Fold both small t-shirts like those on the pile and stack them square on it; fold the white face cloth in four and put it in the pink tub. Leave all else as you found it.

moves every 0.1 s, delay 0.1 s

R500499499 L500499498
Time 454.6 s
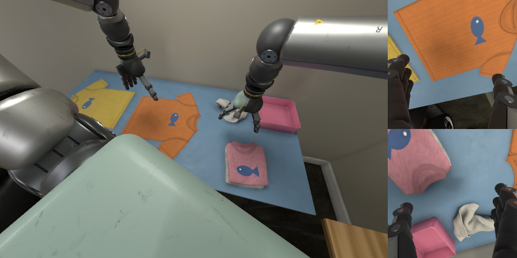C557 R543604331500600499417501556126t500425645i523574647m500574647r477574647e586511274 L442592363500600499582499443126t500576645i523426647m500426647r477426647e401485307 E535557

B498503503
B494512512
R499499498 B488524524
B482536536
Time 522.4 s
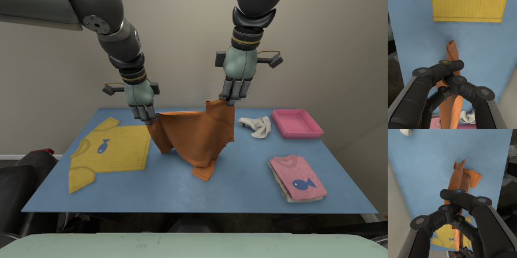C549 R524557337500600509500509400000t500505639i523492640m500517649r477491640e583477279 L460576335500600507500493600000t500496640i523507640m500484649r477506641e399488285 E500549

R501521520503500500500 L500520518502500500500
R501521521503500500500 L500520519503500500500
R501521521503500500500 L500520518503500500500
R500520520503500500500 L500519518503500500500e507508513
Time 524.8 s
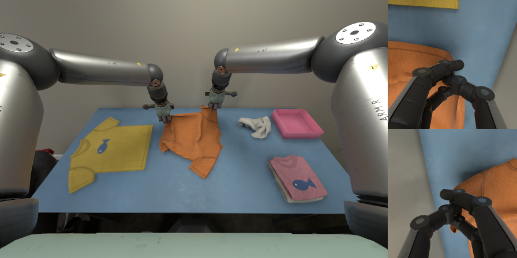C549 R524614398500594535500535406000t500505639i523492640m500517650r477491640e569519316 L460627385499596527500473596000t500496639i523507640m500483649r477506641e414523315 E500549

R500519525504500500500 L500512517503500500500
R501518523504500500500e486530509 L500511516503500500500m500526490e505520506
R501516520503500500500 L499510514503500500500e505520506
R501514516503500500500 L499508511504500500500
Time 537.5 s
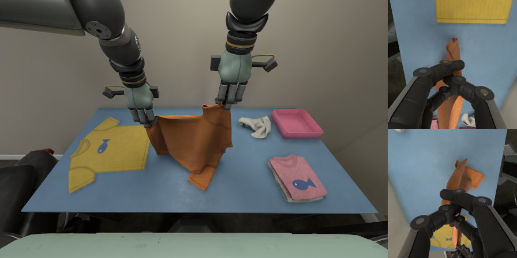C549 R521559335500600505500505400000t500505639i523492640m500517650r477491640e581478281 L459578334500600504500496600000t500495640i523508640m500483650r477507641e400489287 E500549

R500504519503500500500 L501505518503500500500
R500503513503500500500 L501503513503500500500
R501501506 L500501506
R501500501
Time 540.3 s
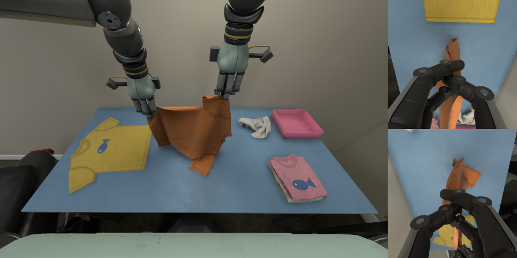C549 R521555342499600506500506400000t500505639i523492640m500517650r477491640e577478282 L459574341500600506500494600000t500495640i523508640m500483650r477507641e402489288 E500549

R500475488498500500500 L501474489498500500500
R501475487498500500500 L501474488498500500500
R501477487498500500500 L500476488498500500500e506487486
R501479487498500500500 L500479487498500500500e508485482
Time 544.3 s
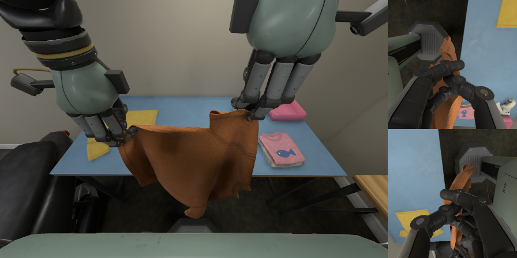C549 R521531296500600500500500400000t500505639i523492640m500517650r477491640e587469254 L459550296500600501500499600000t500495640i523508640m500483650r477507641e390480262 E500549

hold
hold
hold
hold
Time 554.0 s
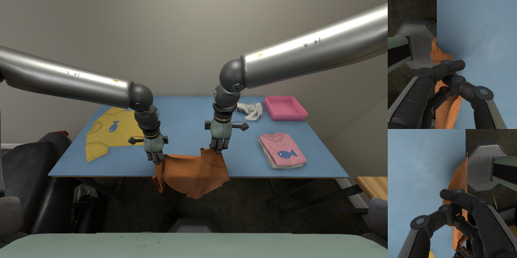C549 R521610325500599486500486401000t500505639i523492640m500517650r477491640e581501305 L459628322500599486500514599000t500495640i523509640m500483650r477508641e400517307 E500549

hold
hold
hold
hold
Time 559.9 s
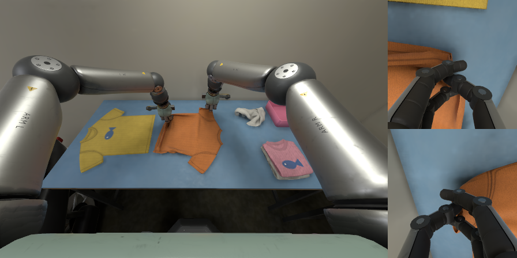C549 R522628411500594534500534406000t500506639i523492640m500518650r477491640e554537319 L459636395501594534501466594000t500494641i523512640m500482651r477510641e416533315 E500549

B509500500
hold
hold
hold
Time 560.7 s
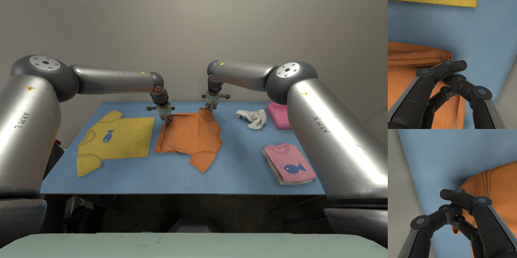C549 R522627411500594534500534406000t500506639i523492640m500518650r477491640e555537321 L459635395501594534500466594000t500494641i523512640m500482651r477510640e416533318 E500549

hold
hold
hold
R500499495501500500500 L500499498501500500500
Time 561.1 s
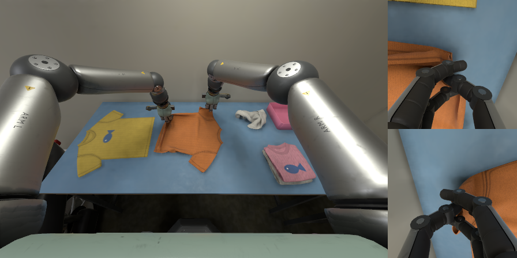C549 R522626411500594534500534406000t500506639i523492640m500518650r477491640e555537322 L459635395501594534500466594000t500494641i523512640m500482651r477510640e416532318 E500549

R500497491502500500500 L500497496502500500500
R501495489503500500500 L500495495503500500500
R501494487503500500500 L501495495503500500500e494504499
R501493485503500500500 L500496495503500500500e492507499
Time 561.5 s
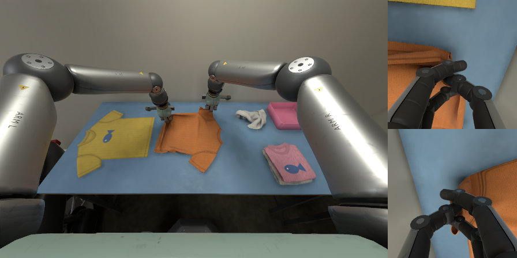C549 R522625408500593537500537407000t500506639i523492640m500518650r477491640e560534321 L459634394501593537501463593000t500494641i523512640m500482651r477510640e414532318 E500549

R500494483502500500500 L500496494503500500500e493505499
R500494482502500500500 L500495494e496501499
R500494481502500500500 L499494493502500500500e496500499
R501493480502500500500 L500494493503500500500
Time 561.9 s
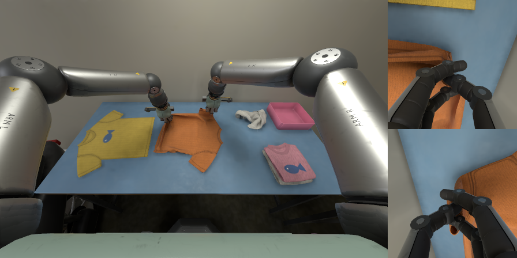C549 R522623401500591541500541409000t500506639i523492640m500518650r477491640e568530320 L459632392501592540500460592000t500494641i523512640m500482651r477510640e410533316 E500549

R501493479502500500500 L500495493503500500500
R501495480503500500500 L500496492503500500500
R500496480 L500496492503500500500t500484488
R500497480502500500500 L500497493502499500500
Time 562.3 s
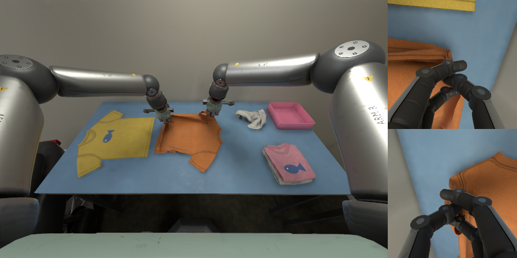C549 R522621393500589545500545411000t500506639i523492640m500518650r477491640e574526318 L459631389501590545501455590000t500494641i523512640m500482651r477510640e407531315 E500549

R500498481503500500500 L500498492502499500500
R500500481503500500500 L500499492503500500500
R501502480503500500500 L500501491504500500500
R501505479504500500500 L499503490504500501500
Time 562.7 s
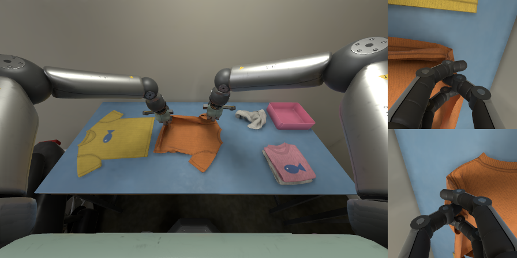C549 R522621385500587548500548413000t500506639i523492640m500518650r477491640e579524316 L459630387500588548500452588000t500493641i523512640m500482651r477510640e404531314 E500549

R501508478504500500500 L499504489504500501500
R500512476504500500500e503503500 L500505488504500500500
R500513476504500500500 L500505487504500500500
R500513477504500500500 L499506487504500500500
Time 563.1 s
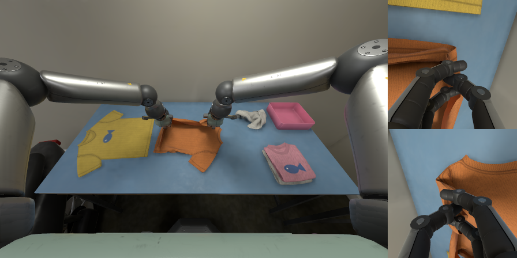C549 R522625375500584554500554416000t500506639i523492640m500518650r477491640e582525315 L458632382500585553500447585000t500494641i523512640m500482651r477510640e402532313 E500549

R501514477503500500500 L499506487504500500500
R501514478504500500500 L500506488504500500500
R501514480504500500500 L501506489504500500500
R500513482504500500500 L500506490504500500500
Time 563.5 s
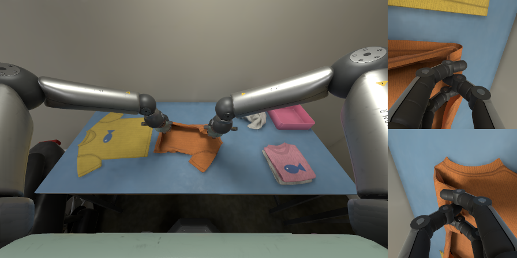C549 R522631366500581559500559419000t500506639i523492640m500518650r477491640e583528316 L458635377500581558500442581000t500493640i523512640m500481651r477510640e399534312 E500549

R500511483504500500500 L500505490504500500500
R500509486504500499500 L499503492504500500500
R500506489503500499500e492504503 L500502494504500500500
R500503493502500500500e495502502 L500501496
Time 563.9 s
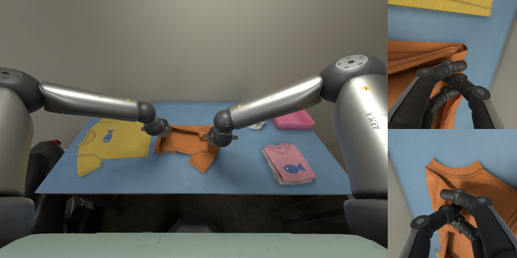C549 R522636360500577563500563423000t500506639i523492640m500518650r477491640e581532317 L458637374500577563500437577000t500494641i523512640m500482651r477510640e398536312 E500549

R501500498 Le497506499
R501500499
hold
hold
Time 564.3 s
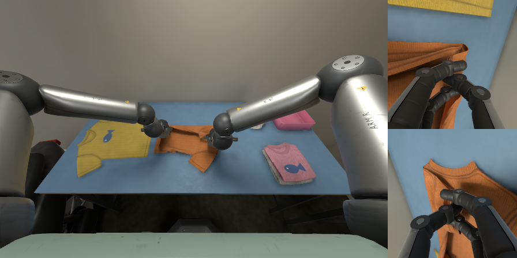C549 R522636359500577564500564423000t500506639i523492640m500518650r477491640e580532318 L458637373500577564500436577000t500493641i523512640m500482651r477510640e397538312 E500549

hold
hold
R500499500
hold
hold
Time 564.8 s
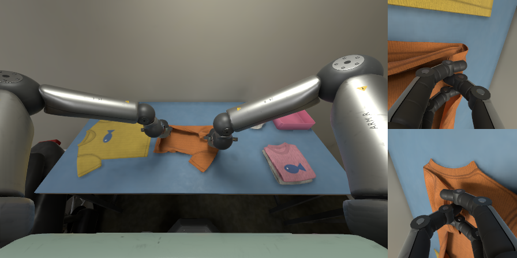C549 R522636359500577564500564423000t500506639i523492640m500518650r477491640e580532318 L458637373500577564500436577000t500494641i523512640m500482651r477510640e397538312 E500549

hold
R500499498 L500500497501500500500
R500500497501500500500 L500500494
R500500496502501500500 L500500492501500500500
R501500495 L500500491502500500500
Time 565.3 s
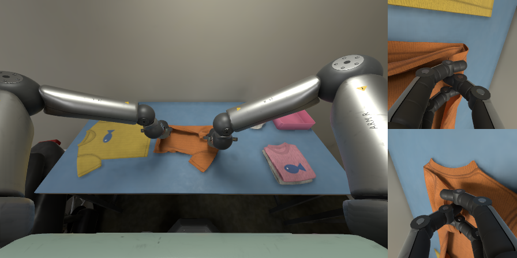C549 R522636359500576565500565424000t500506639i523492640m500518650r477491640e580532318 L458638372500576565500435576000t500493641i523512640m500482651r477510640e397538312 E500549

R501500495501500500500 L499501490
R501500496501500500500 L499500490501500499500
R500500496501500500500 L500500491501501500500
R500500497501500500500 L500500493502500500500
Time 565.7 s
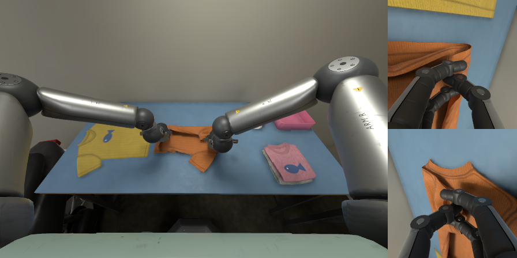C549 R523637357500575566500566425000t500506639i523492640m500518650r477491640e579533318 L458638368500575566500434575000t500493641i523512640m500482651r477510640e395539311 E500549

R500500498501500500500 L501500496501500500500
L500499499
hold
hold
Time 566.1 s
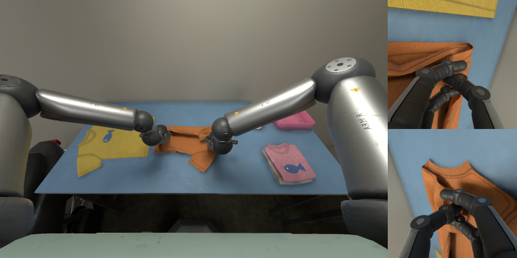C549 R522637357500574567500567426000t500506639i523492640m500518650r477491640e579534318 L458638367500574567500433574000t500494641i523512640m500482651r477510640e395539311 E500549

hold
Rt500512492i500500501m500473489 Lt500486491m500529488
R501498499t500505497i500505503m500478492r500505503 L501498499t500492494i500494503m500525490r500495502
Rt500491503i500514505m500487495r500514505 Lt500509502i500484506m500515494r500486505
Rt500482506i500518506m500493497r500519506 Lt500518504i500481506m500508495r500481506
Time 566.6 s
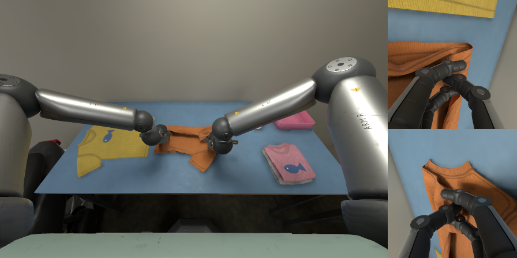C549 R523637357500574567500567426000t500505639i523494641m500517650r477493641e579533318 L458638367500574567500433574000t500493641i523509641m500482651r477508641e395539311 E500549

Rt500481506i500515504m500493496 Lt500521505i500483505r500482505
Rt500482506m500494496 L500499499t500519503m500507495r500489502
Rt500490503i500504501m500497498 Lt500532505i500510499m500517496r500511499
Rt500498501m500500501 Lt500506495i500517496m500520495r500519495
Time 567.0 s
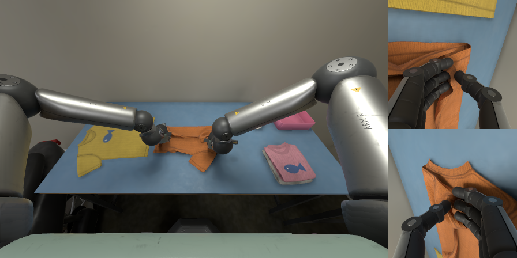C549 R523637357500574567500567426005t500487645i523510646m500510646r477510646e579533318 L458638367500574567500433574007t500514646i523491646m500490646r477489647e395539311 E500549

Rt500499500i500503500m500503501r500503500
R500498498i500503500m500504500r500504500 L500498498t500492495i500503498m500504499r500504498
Rm500503500r500503500 Lt500493499i500488502m500490502r500489502
R500498498t500496499i500505500m500505500r500505500 L501497498t500495501i500484503m500481503r500480504
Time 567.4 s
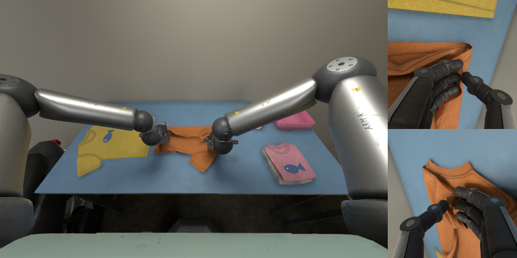C549 R523637357500574567500567426009t500485645i523513646m500512646r477513646e579533318 L458638367500574567500433574001t500522644i523506643m500503644r477505643e395539311 E500549

R500497499t500498499i500502500m500502500r500502500 L501497498t500495501i500482503m500483502r500482503
R500497499t500495500i500504500m500504500r500504500 L501497499t500501502i500485502m500485502r500485502
R500497498t500498500i500502500m500502500r500502500 L500497498t500500501i500492501m500495501r500494501
R500497497t500495500i500505500m500505500r500505500 L500496498t500504500i500493500m500495500r500494500
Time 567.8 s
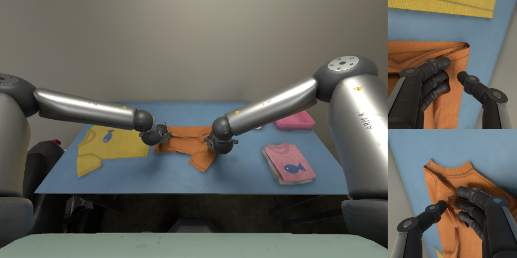C549 R522636357500574567500567426016t500482645i523516646m500516646r477516646e579533318 L458637367500574567500433574015t500518645i523486646m500484647r477485647e395538311 E500549

R500496498t500498500i500502500m500502500r500502500 L500496498t500501500i500498500m500499500r500498500
R500496498t500495500i500505500m500505500r500505500 L501496498t500504500i500495500m500496500r500495500
R501496497t500493500i500507500m500507500r500507500 L501495497t500507500i500493500m500493500r500493500
R501495495i500506500r500506500 L500494495t500508500i500492500m500492500r500493500
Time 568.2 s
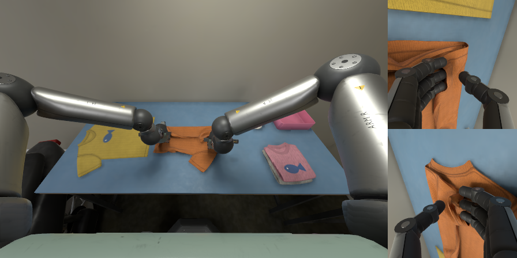C549 R522634356500574567500567426024t500478645i523520646m500520646r477520646e579532318 L458636366500574567500433574021t500520645i523481647m500481647r477481647e394538310 E500549

R500493494 L500493493e500495499
R500490491 L500491491r500497500e501491499
R500488489 L500489489e500493499
R500488488 L500488487e500494499
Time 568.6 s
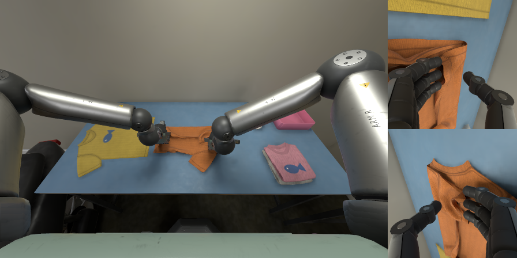C549 R523631353500574567500567426034t500473645i523525647m500525646r477525646e579530318 L458633363501574567500433574035t500527645i523475647m500475647r477475647e394535310 E500549

R500488487 L501488486
R500489486 L501489487
R499490486499500500500 L501489489499500500500
R499490487495500500500 L500489490495500500500
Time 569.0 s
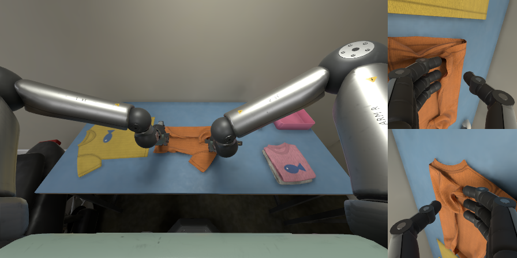C549 R523627348500574567500567426035t500473645i523525647m500526646r477525646e577526317 L458628358501574567501433574035t500527645i523475647m500474647r477474647e394532309 E500549

R499490488491500500500 L500490490491500500500
R498491486490500500500e510489494 L500490491490500500500
R497491485490500500500e507488494 L500490491490500500500
R496491485489500500500 L499490491489499500500
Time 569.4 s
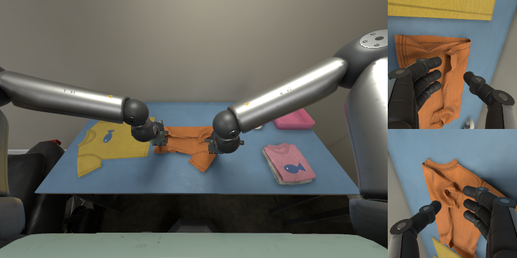C549 R522623342500582557500557418035t500473645i523525647m500526646r477525646e579522315 L457624354501582557501443582035t500527645i523475647m500474647r477474647e393528307 E500549

R496491485489500500500 L498491491489499500500
R496491485489500500500 L499490492489500500500
R495492485489500500500 L499491492489500500500
R494492485489500501500 L499491492490500500500
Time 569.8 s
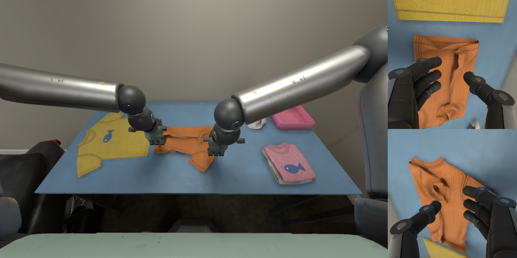C549 R520619335500591542500542409035t500473645i523525647m500526646r477525646e582517313 L457620350501590543500457590035t500527645i523475647m500474647r477474647e391524305 E500549

R495492485490500501500 L498491492490500500500
R495493485490500500500 L498492493489500500500
R495493486489500500500 L499493493489500500500e504493500
R495494487489500500500 L499493493489500501500
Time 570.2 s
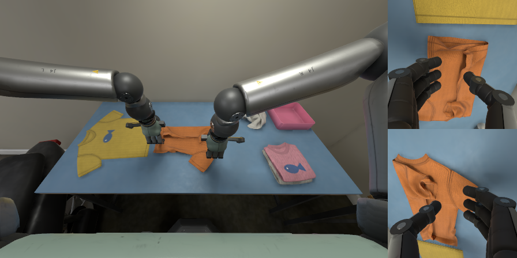C549 R518617329500596528500528404035t500473645i523525647m500526646r477525646e583515312 L456617347501596527500473596035t500527645i523475647m500474647r477474647e391521304 E500549

R496494488490500500500 L499493494490500501500
R496495489489500500500 L499494495489500500500
R496495491489500500500 L499495496489500500500
R497496492489500500500 L499496496489500500500
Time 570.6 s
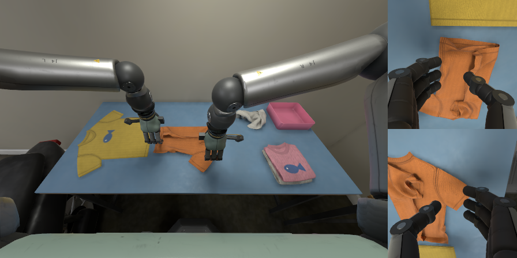C549 R516614324500599511500511401035t500473645i523525647m500526646r477525646e583515311 L455615344500599511500489599035t500527645i523475647m500474647r477474647e393519304 E500549

R499497494490500500500 L500496497491500500500e509494503
L500497498495500500500e506493501
hold
hold
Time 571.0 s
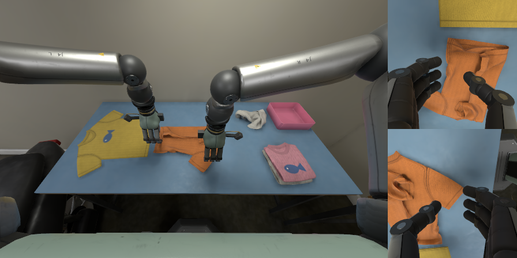C549 R515614322500600500500500400035t500473645i523525647m500526646r477525646e583516312 L455613343500600501500499600035t500527645i523475647m500474647r477474647e395517305 E500549

hold
R500500499
hold
R500500499 L500500499
R500500499 L500500499
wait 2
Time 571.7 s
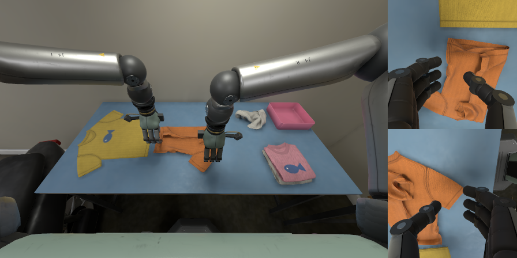C549 R515614322500600500499500400035t500473645i523525647m500526646r477525646e583516312 L455614343500600501500499600035t500527645i523475647m500474647r477474647e396517305 E500549

R499503498 L501504499
R498508497e496503503 L501508499
R496512496e494505504 L500512499499500500500
R494514495499499501500e493508505 L499515500t500499500m500501500
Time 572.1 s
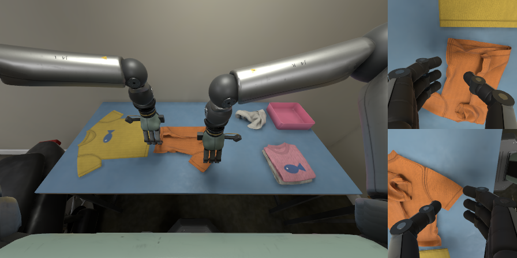C549 R514616321500600500499500400035t500473645i523525647m500526646r477525646e582517313 L455616343500600500500500600035t500527645i523475647m500474647r477474647e396518306 E500549

R493516495m500499500 L499517499
R493518494500500500500m500501500 L500518499r500501500
R493519494t500501500m500499500r500499500 L500520499i500501500
R493520494i500499500m500499500 L499521498
